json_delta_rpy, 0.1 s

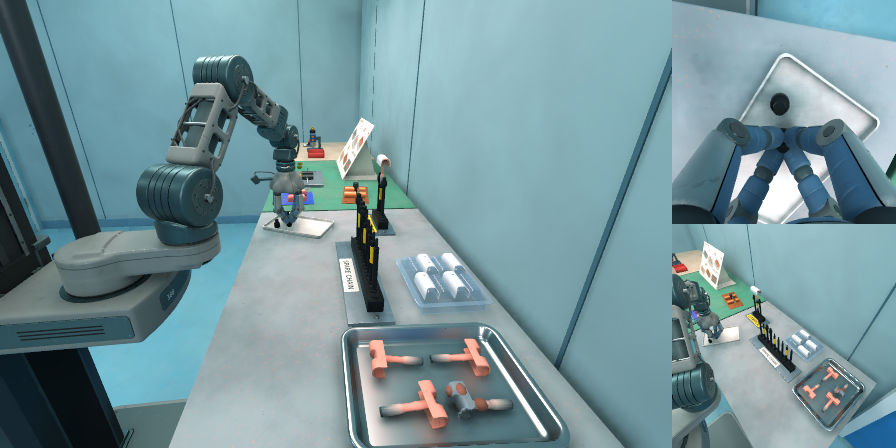R 410 392 37, 0 0 -100, 63 78 0, 6, tips 0 -13 157, 13 0 157, 0 12 157, -13 0 157. Base. Camera 446 -592 435, 11 91 -40, 99 -12 0

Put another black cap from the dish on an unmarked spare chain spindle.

{"arm": {"grip": 0.00}}
